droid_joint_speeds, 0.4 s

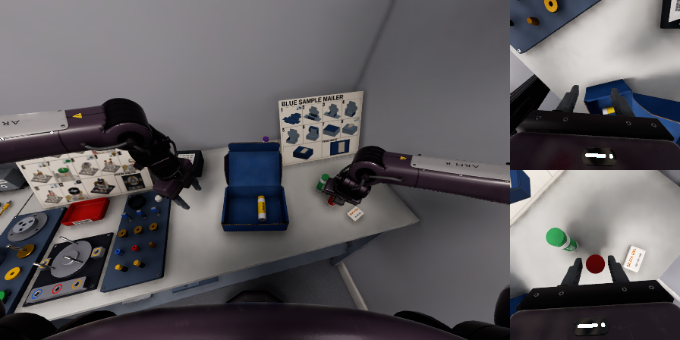R joints 102 59 -122 117 -64 -32 -7, 486 -308 73, 41 -23 -88, -49 -87 0, 48. L joints 122 55 -123 119 -67 17 43, 424 202 163, 0 -17 -99, 95 -32 6, 60. Torso joints 767. Base. Head 0 49. Camera 133 0 625, 66 0 -75, 0 -100 0

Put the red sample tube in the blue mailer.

[0.00, 0.00, 0.00, 0.00, -0.01, 0.01, 0.00, 0.63, 0.00, 0.00, 0.00, 0.00, 0.00, 0.00, 0.00, 0.45, 0.000, 0.000, 0.000, 0.000, 0.00, 0.00]
